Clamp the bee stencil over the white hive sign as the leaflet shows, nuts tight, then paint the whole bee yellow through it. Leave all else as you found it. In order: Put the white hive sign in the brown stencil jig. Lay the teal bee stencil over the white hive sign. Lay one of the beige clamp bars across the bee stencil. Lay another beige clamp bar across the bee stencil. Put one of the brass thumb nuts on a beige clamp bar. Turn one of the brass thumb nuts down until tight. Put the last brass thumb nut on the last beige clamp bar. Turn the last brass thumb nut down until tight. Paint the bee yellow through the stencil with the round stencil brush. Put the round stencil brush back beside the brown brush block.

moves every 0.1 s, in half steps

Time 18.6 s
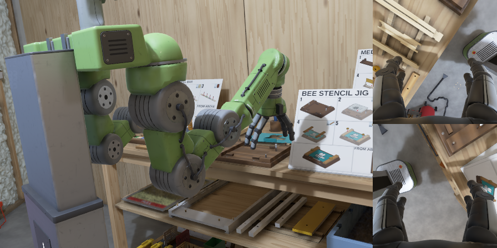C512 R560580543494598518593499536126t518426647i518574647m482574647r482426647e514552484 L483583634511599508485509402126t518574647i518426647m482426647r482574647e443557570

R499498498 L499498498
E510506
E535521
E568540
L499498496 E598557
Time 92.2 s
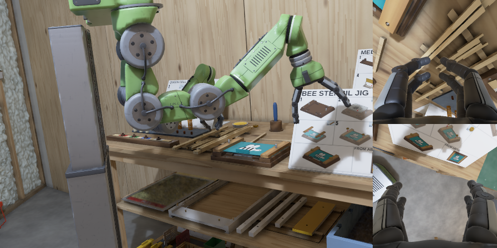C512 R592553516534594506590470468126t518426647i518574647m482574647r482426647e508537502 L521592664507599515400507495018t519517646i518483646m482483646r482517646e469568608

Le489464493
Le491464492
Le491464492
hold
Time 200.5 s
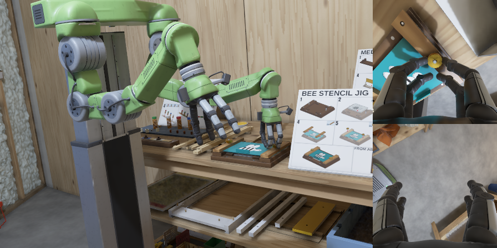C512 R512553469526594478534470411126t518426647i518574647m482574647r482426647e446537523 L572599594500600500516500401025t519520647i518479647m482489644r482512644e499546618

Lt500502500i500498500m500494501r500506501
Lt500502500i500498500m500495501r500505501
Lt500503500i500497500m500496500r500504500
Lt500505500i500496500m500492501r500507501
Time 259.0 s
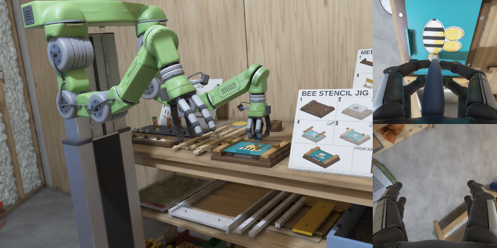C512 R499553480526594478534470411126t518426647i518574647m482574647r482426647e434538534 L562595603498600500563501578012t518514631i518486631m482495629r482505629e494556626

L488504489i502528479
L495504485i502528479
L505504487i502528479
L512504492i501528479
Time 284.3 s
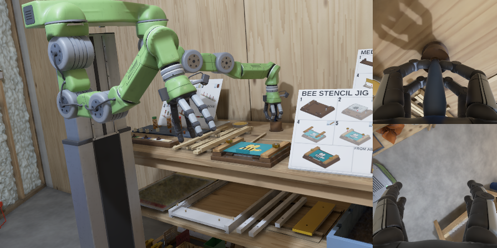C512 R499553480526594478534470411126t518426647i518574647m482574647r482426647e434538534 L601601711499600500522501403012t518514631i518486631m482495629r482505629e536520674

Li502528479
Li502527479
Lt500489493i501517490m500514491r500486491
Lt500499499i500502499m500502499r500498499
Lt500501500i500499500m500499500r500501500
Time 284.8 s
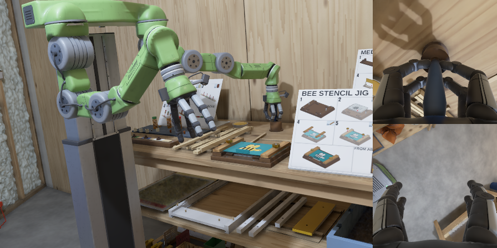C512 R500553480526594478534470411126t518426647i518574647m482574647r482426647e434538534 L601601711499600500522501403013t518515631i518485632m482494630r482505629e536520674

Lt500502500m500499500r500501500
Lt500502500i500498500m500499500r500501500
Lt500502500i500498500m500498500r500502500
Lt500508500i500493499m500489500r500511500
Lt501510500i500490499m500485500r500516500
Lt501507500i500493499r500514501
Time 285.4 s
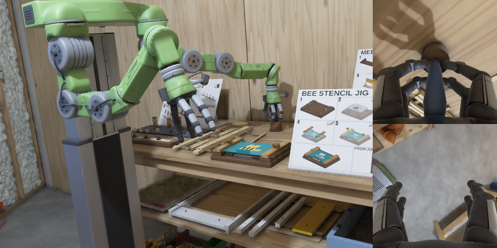C512 R500553480526594478534470411126t518426647i518574647m482574647r482426647e434538534 L601601711499600500522501403028t518523632i518479631m482484630r482515629e536520674

Lt501501499i500497500m500492501r500509501
hold
Li500501500
Lm500499500
hold
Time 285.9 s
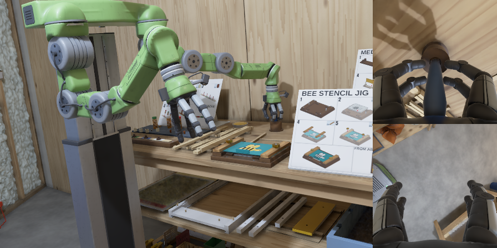C512 R500553480526594478534470411126t518426647i518574647m482574647r482426647e434538534 L601601711499600500522501403032t519524631i518476631m482477631r482524630e536520674

L496492497t500504500i500496500m500495500r500505500e502504500
L496476497t500505500i500495500m500495500e496508497
L496454499e494506497
L496432499500500500500r500502500e496496497
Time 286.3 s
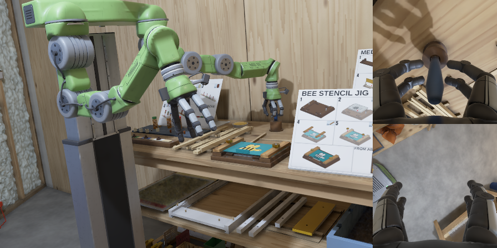C512 R500553480526594478534470411126t518426647i518574647m482574647r482426647e434538534 L601595711499600500522501403041t519529631i518471631m482472631r482528630e535522674

L494420499m500499500
L494414499
L489420496500500498500
L478430488503500493500
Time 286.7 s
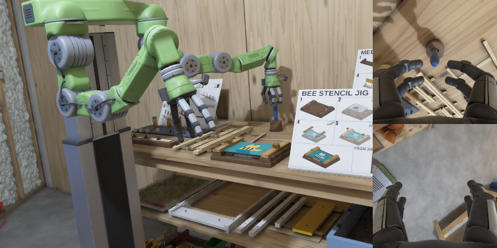C512 R500553480526594478534470411126t518426647i518574647m482574647r482426647e434538534 L600579710501600501523501403042t519529631i518471631m482471631r482529630e533519673

L463448481507500485500t500504502i500496502m500495502r500505502
L452462474512500478500t500507507i500491508m500491508r500510508
L445474471513500476500t500507507r500509508
L445480469513500476500m500495505
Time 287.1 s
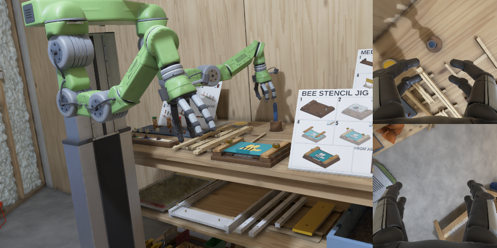C512 R499553480526594478534470411126t518426647i518574647m482574647r482426647e434538534 L591572705517598509523505403058t519536637i518462638m482463638r482538638e519532665

L452482474512500478500
L465488481509500483500t500501500
L478492490504500491500
Lt500500499
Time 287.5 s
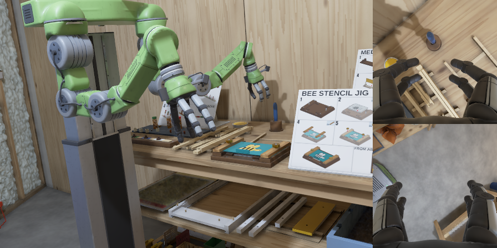C512 R499553480526594478534470411126t518426647i518574647m482574647r482426647e434538534 L585569702528595515524508403059t519537638i518462639m482462638r482538639e507541659

L496500499500500500500t500501501
hold
L496498499
hold
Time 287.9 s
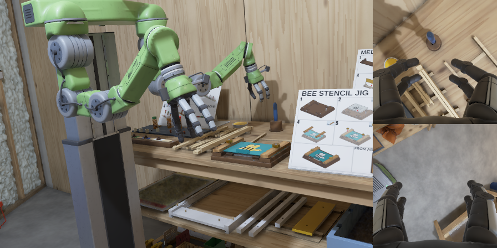C512 R500553480526594478534470411126t518426647i518574647m482574647r482426647e434538534 L585569702528595515524508403060t519538639i518462639m482462638r482538639e507541658

hold
L496496499
hold
hold
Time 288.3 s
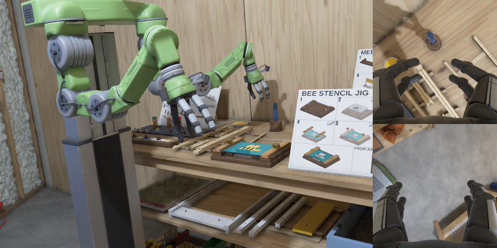C512 R500553480526594478534470411126t518426647i518574647m482574647r482426647e434538534 L585569702527595515524508403060t519538639i518462639m482462638r482538639e507541658

hold
hold
hold
hold
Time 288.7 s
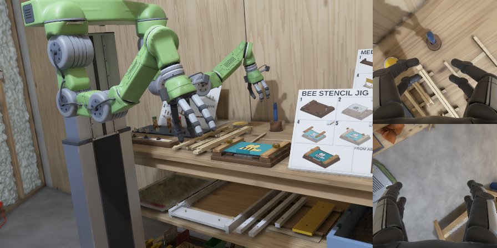C512 R500553480526594478534470411126t518426647i518574647m482574647r482426647e434538534 L585569702527595515524508403060t519538639i518462639m482462638r482538639e507541658

hold
hold
hold
hold
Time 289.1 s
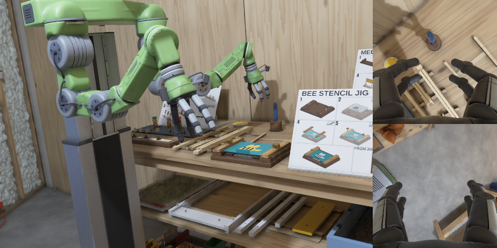C512 R500553480526594478534470411126t518426647i518574647m482574647r482426647e434538534 L585569702527595515524508403060t519538639i518462639m482462638r482538639e507541658

done
